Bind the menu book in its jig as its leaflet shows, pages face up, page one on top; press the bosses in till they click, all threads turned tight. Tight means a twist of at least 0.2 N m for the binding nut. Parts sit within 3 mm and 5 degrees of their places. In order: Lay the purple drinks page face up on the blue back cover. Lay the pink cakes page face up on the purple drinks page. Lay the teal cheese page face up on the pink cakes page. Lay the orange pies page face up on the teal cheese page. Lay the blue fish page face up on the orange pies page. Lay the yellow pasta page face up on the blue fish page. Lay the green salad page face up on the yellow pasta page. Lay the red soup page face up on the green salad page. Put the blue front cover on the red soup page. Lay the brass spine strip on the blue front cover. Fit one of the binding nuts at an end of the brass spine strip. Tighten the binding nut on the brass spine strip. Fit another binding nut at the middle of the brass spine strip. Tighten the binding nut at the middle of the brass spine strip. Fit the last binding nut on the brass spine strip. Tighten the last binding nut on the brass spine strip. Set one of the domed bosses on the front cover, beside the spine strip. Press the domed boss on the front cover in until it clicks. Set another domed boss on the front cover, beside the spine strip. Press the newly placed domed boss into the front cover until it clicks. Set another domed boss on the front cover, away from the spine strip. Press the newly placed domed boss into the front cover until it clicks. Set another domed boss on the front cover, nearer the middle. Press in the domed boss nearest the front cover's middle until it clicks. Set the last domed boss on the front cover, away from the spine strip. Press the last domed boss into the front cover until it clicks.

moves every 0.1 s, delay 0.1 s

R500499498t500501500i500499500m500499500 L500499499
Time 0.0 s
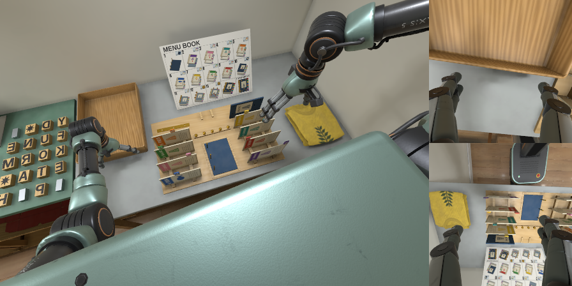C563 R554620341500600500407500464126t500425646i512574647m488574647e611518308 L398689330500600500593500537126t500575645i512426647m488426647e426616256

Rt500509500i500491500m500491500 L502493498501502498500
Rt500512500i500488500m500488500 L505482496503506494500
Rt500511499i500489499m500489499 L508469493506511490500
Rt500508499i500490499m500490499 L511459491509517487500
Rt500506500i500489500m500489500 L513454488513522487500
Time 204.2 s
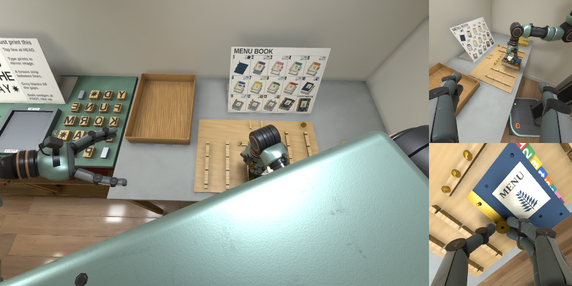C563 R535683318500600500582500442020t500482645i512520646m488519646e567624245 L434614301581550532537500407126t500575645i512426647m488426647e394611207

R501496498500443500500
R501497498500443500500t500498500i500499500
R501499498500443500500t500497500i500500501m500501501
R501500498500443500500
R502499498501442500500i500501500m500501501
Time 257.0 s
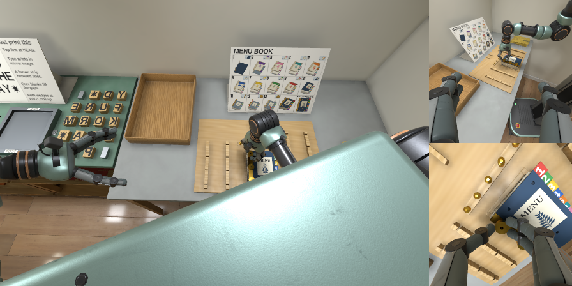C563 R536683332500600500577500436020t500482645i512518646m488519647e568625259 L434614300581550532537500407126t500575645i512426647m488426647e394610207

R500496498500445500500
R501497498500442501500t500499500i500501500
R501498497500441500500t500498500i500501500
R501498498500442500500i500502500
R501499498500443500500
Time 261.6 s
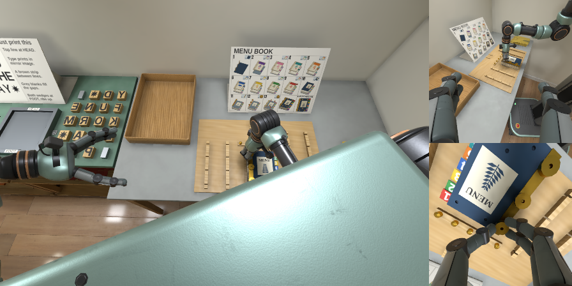C563 R537684332500600500408499460013t500485644i512515646m488515646e570625259 L434614301581550532537500407126t500575645i512426647m488426647e394610207

R501499499500557500500
R501499499500557500500
R500499499500558500500
R500499499500557500500
R500499499500558500500
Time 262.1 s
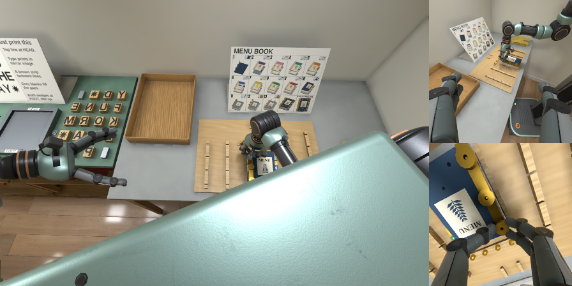C563 R537684331500600500420500560013t500485644i512515646m488515646e570625259 L434614301581550532537500407126t500575645i512426647m488426647e394611207

R500499499499556500500
R500499499499557500500
R500499499500557500500
R500499499500558499500
R500499500500558500500
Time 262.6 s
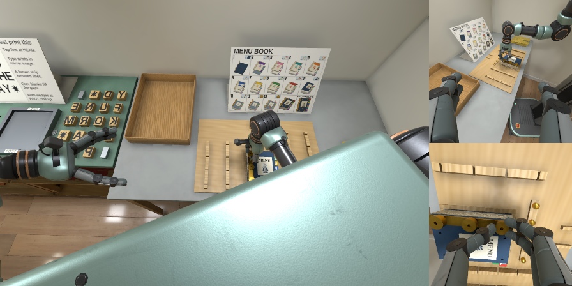C563 R537684331500600500511500599013t500485644i512515646m488515646e569625258 L434614301581550532537500407126t500575645i512426647m488426647e394610207

R500499500500557500500
R500499500500557500500
R500499500500557500500
R500499500500556500500
R500499500500556500500
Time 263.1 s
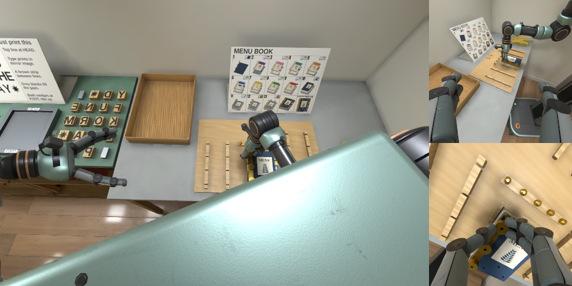C563 R536684331500600500592500539013t500485644i512515646m488515646e568625258 L434614300581550532537500407126t500575645i512426647m488426647e394610207

R501499501500558500500
R501499501500558500500
R501499500500557500500
R501499500500556500500
R501499500500546500500
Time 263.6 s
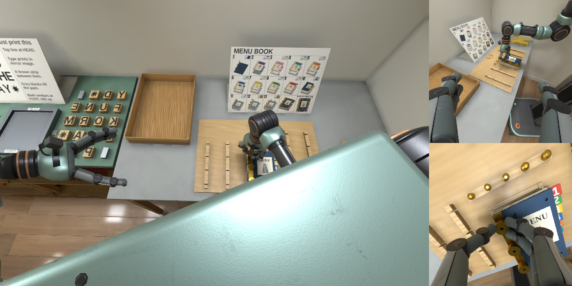C563 R536684332500600500580500440013t500485644i512515646m488515646e568625259 L434614300581550532537500407126t500575645i512426647m488426647e394610207

R501499500500525500500
R501499500500507500500
hold
hold
R501498499t500512495i500491497m500490496
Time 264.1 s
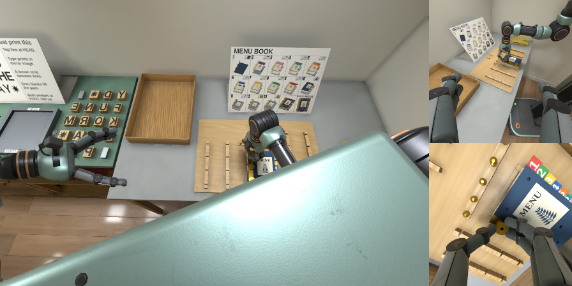C563 R536684332500600499556500417013t500485644i512515646m488515646e568625260 L434614300581550532537500407126t500575645i512426647m488426647e394610207

R501498499500498500500t500501500i500499500m500499500
R500497499500492500500t500499500i500501500m500501500
R500496499500483501500t500498500i500502500m500502500
R500496499501466500500t500498499i500502499m500503499
R500496499501451500500
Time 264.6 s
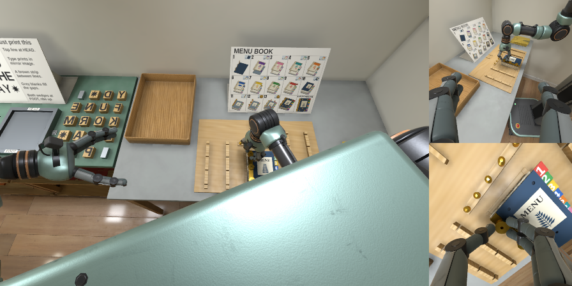C563 R536683332500600500577500436019t500482645i512517646m488518646e568625259 L434614300581550532537500407126t500575645i512426647m488426647e394610207

R500496498500445500500i500501500m500501500
R501496498500444500500t500499500m500501500
R501497498500443500500t500498501i500502501m500501501
R501499498500442500500
R501499498500442500500t500498501
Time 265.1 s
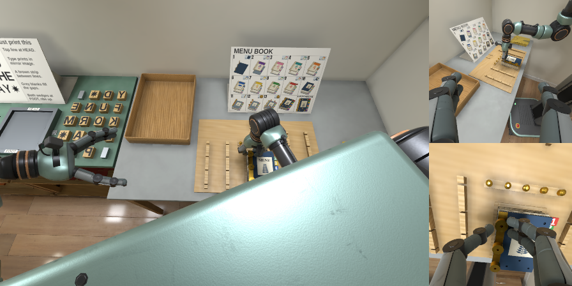C563 R536682331500600500594500534023t500480645i512519646m488520647e569625259 L434614300581550532537500407126t500575645i512426647m488426647e394610207

R501499498500442500500m500501500
R501499498500442500500i500501500
R502500499500442500500
R502500499500442500500
R502499499500443500500
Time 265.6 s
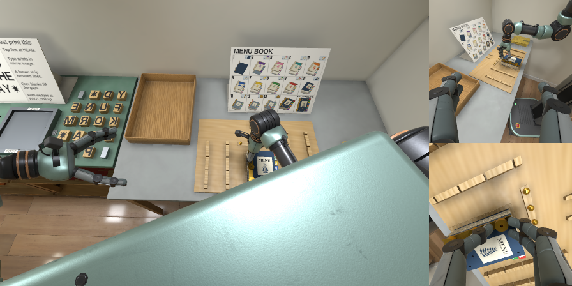C563 R537682331500600500516500599025t500479645i512520646m488521647e569625258 L434614300581550532537500407126t500575645i512426647m488426647e394610207

R502499499500442500500
R502499500500443500500
R501499500500443500500
R501499500500442500500
R501500500500443500500
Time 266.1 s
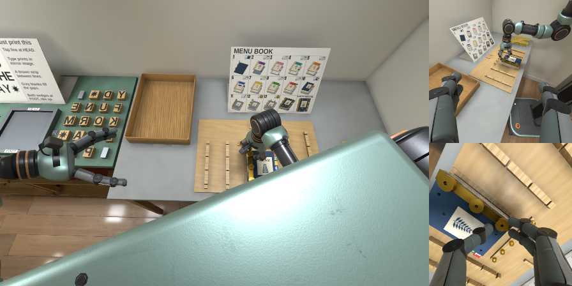C563 R537682331500600500421500562025t500479645i512521646m488521647e570625258 L434614300581550532537500407126t500575645i512426647m488426647e394610207

R501500501500442500500
R501499501500441500500
R501499501500442500500
R500499501500443500500
R500499500500442500500
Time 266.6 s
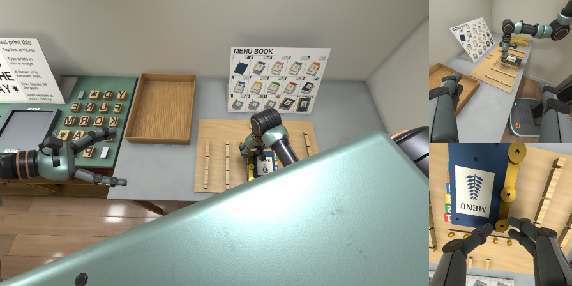C563 R537682332500600500408500460025t500479645i512521646m488521647e570625259 L434614300581550532537500407126t500575645i512426647m488426647e394610207

R500500500500443500500
R500501500500442500500
R499503500500442500500
R499504499500443500500
R499504499501444500500
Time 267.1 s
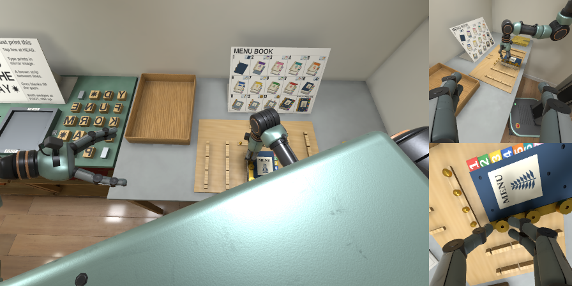C563 R537683332500600500490500400025t500479645i512521646m488521647e569625260 L434614300581550532537500407126t500575645i512426647m488426647e394610207

R500502499501460500500
R500501499500483500500
R501500499500496500500
hold
Rt500501500i500499500m500498500
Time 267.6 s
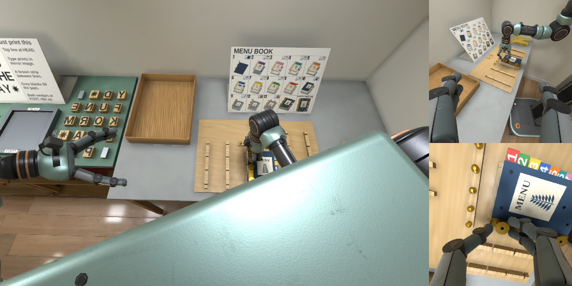C563 R537684332500600500526500403025t500479645i512521646m488521647e569625259 L434614300581550532537500407126t500575645i512426647m488426647e394610207

Rt500505500i500496500m500495500
Rm500495500
R501500499500501500500t500505500i500496500m500495500
Rt500499500i500496500m500500499
R500500500500501500500t500502499i500499500m500497499
R500500500500501500500t500511496i500494498m500491497
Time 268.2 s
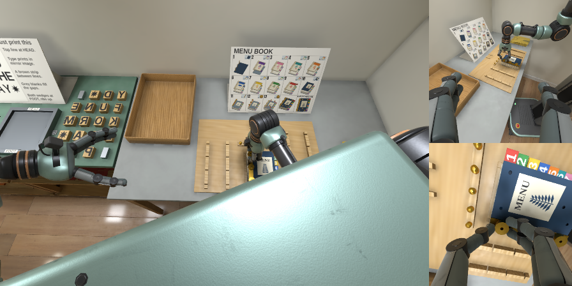C563 R537684332500600500525500403019t500482646i512517647m488518647e569625259 L434614301581550532537500407126t500575645i512426647m488426647e394610207

R501499500500509500500t500520492i500487495m500484495
R501499499500520500500t500523489i500483493m500480492
R501499499500534500500
R502499499500547500500i500484493m500480492
R502499499501554500500m500481492
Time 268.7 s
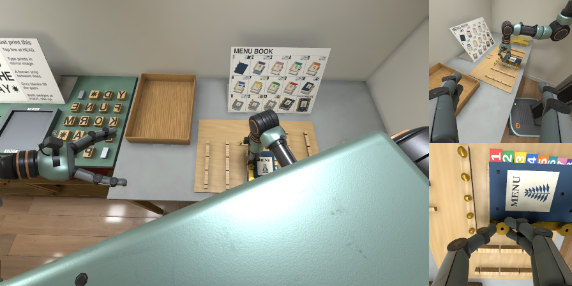C563 R537684332500600500487500401013t500485645i512515646m488516646e569625259 L434614300581550532537500407126t500575645i512426647m488426647e394610207

R502499499501556500500
R501499499500557501500
R501499499500556501500
R501499498500556500500
R501499498500558500500
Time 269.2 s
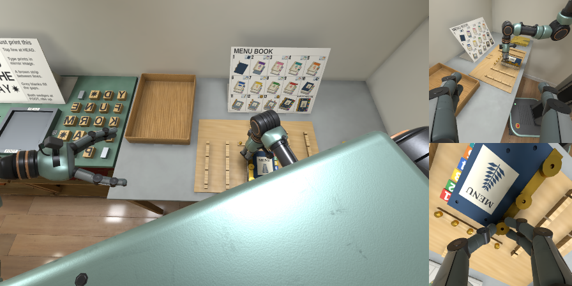C563 R537684332500600500408500461013t500486645i512515646m488516646e570625259 L434614300581550532537500407126t500575645i512426647m488426647e393610207

R501499499500557500500
R500498499500558500500
R500498499500557500500
R500499499500557500500
R500499499501557500500
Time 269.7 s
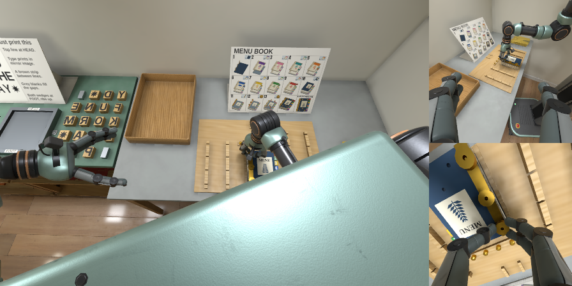C563 R537684331500600500420500561013t500485645i512515646m488516646e569625258 L434614301581550532537500407126t500575645i512426647m488426647e394610207

R500499499501556500500
R500499500500558500500
R500499500500557500500
R500499500500557500500
R500499500500558500500
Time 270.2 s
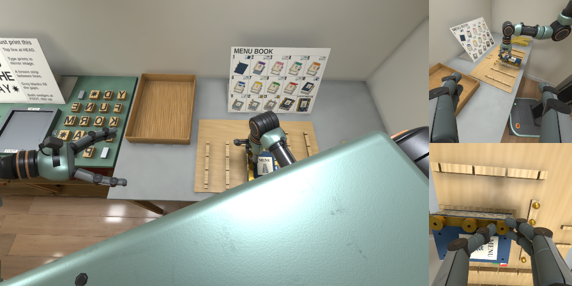C563 R537684331500600500513500599013t500485645i512515646m488516646e568625258 L434614301581550532537500407126t500575645i512426647m488426647e394610207

R501499500500556501500
R501499500501557500500
R501499500500556500500
R501499500500556500500
R501499501500557500500
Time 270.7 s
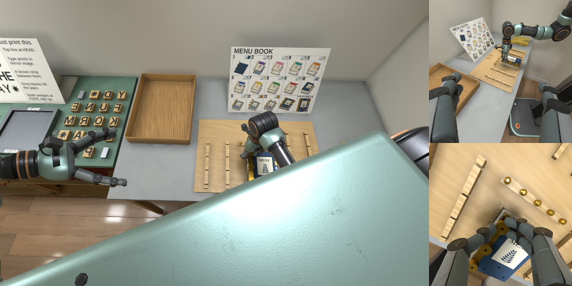C563 R536684331500600500592500539013t500485645i512515646m488516646e568625258 L434614300581550532537500407126t500575645i512426647m488426647e394610207

R501499500500558500500
R502499500500557500500
R502499500500556500500
R502499500500556500500
R502499500501546500500
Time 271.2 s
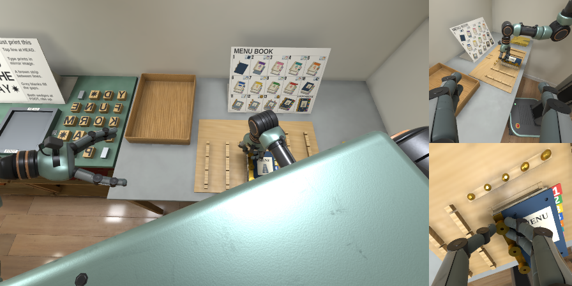C563 R536684332500600500579500439013t500485645i512515646m488516646e568625259 L434614300581550532537500407126t500575645i512426647m488426647e394610207

R501499499501524500500
R501498499
hold
hold
Rt500512495i500491497m500490497
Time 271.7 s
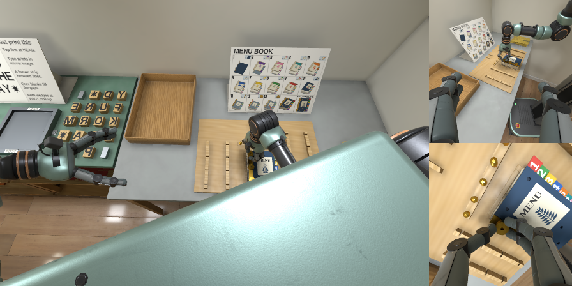C563 R536684332500600500556500417013t500485645i512515646m488516646e568625259 L434614300581550532537500407126t500575645i512426647m488426647e394610207

R501498499500498500500t500501500i500499500m500499500
R501497499500492500500t500499500i500501500m500501500
R500497499500483500500t500498500i500503500m500502500
R500496499500467500500t500497499i500503499m500503499
R500495499500451500500
